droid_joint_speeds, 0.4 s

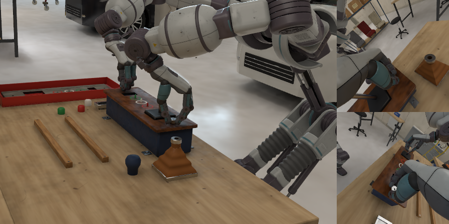R joints 140 36 -115 95 -43 55 114, 706 -42 120, -1 -2 -100, -26 97 -2, 13, tips 20 39 152, 31 69 153, 6 77 155. L joints -30 131 51 96 122 -103 -155, 641 362 121, 1 -1 -100, 98 -22 1, 11, tips 29 -42 153, 30 -73 154, 6 -75 154. Torso joints 349. Base. Camera 1107 1713 606, -30 -90 -31, -95 30 6

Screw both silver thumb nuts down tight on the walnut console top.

[0.18, 0.07, -0.21, 0.23, -0.18, -0.47, 0.67, 1.00, 0.003, 0.004, 0.001, -0.001, 0.001, 0.002, 0.000, -0.005, -0.002, 0.03, 0.04, 0.00, 0.14, -0.28, -0.07, -0.42, 1.00, -0.010, 0.003, 0.000, 0.000, 0.000, 0.000, 0.000, 0.003, -0.002, 0.000, 0.000, 0.000, 0.000]
